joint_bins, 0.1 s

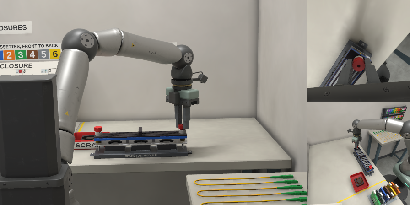R joints 9 34 -48 82 25 75 173, 464 -361 96, 0 0 -100, -78 -62 0, 24. Torso joints 344. Camera -1164 -250 501, 98 -1 -20, -2 -100 -2

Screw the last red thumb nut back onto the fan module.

128 128 128 128 128 128 128 81 128
